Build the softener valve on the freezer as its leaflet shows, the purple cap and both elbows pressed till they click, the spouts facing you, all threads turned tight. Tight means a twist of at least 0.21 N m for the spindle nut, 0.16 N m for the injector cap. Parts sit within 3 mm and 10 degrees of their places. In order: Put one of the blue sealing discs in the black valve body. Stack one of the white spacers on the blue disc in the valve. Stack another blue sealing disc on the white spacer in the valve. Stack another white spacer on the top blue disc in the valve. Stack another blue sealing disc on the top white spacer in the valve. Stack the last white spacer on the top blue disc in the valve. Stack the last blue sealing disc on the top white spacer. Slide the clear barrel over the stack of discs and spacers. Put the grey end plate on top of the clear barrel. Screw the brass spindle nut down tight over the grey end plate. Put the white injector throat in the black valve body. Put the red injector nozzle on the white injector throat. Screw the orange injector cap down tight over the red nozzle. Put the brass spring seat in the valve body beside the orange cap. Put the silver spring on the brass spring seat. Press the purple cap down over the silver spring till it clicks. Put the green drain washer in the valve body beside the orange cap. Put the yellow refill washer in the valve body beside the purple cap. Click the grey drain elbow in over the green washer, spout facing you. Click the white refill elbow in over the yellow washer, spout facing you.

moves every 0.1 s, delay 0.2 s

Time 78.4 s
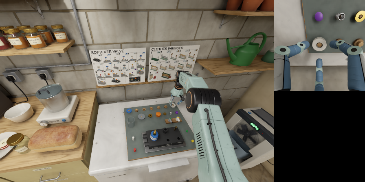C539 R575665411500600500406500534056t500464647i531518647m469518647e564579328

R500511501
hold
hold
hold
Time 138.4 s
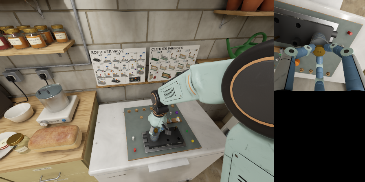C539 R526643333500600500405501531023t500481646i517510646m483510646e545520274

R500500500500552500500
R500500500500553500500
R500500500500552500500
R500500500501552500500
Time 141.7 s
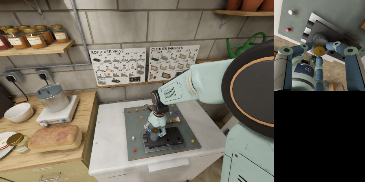C539 R526643334500600499594500533039t500473646i524514646m476514646e545520274

R500500500500448500500
R500500500500448500500
R500500500500447500500
R500500500500447500500
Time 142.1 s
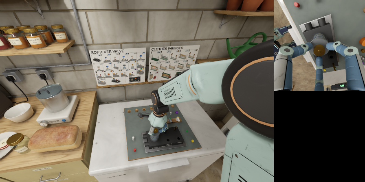C539 R526643334500600500544500590039t500473646i524514646m476514646e545520274

R500500500500448500500
R500500500500449500500
R500500500500448500500
R500500500500448500500
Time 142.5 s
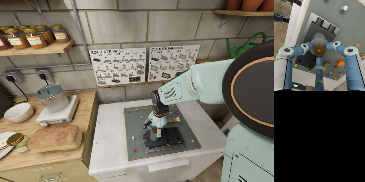C539 R526643333500600500468500595039t500473646i524514646m476514646e545520274

R500500500500448500500
R500500500500447500500
R500500500500448499500
R500500500500448499500
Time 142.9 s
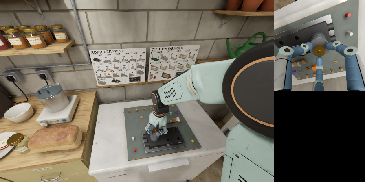C539 R526643333500600500411500546039t500473646i524514646m476514646e545520274

R500500500500447500500
R500500500500448500500
R500500500500448500500
R499500500500448500500
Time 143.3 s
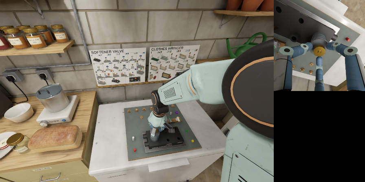C539 R526643333500600500405500470039t500473646i524514646m476514646e545520274

R500500500500449500500
R500500500500447500500
R500500500500448500500
R500501500500451500500
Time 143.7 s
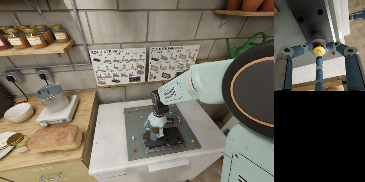C539 R526643333500600499453500412039t500473646i524514646m476514646e545520274

R500500500500469500500
R500500500
hold
hold
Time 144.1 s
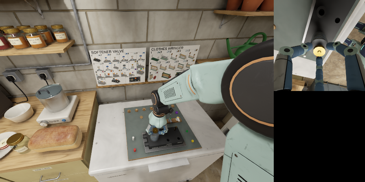C539 R526643333500600499508499400039t500473646i524514646m476514646e545520274

Rt500504500i497498500m504498500
hold
Rt500504500i497498500m504498500
Rt500504500i497498500m504498500
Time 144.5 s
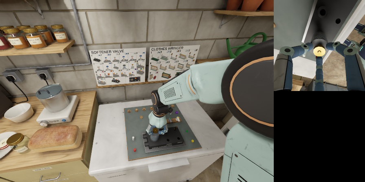C539 R526643333500600499507499400034t500476646i522513646m478512647e545520274

Rt500504500i497498500m504498500
Rt500502500i497498500m504498500
Rt500499500i496498500m504497500
Rt500501500i499500500m501499500
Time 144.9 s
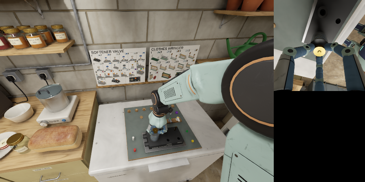C539 R526643333500600499507499400027t500478647i518510647m482510647e545520274

Rt500506498i495497498m506496497
Rt500511496i490494495m511494494
Rt500512495i487493493m514492492
hold
R501500500500511500500
R501500500500532500500
